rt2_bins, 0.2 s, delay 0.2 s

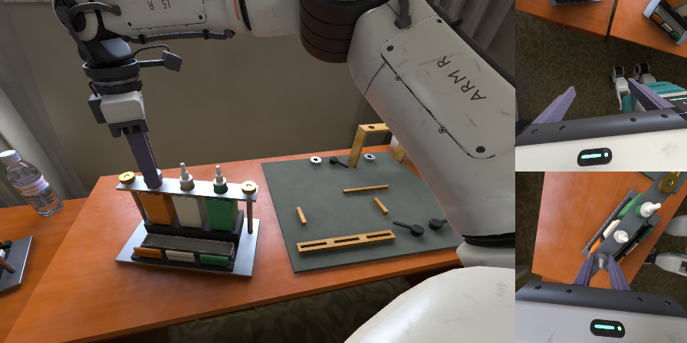R 541 -69 161, 0 0 -100, -99 16 0, 33. L 280 301 366, 0 0 -100, 0 -100 0, 128. Base. Head -34 37. Camera 142 -48 431, 66 -44 -61, -56 -83 0

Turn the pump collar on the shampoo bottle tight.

0 128 128 128 128 128 113 160 128 128 128 128 128 128 0 128 128 128 128 128
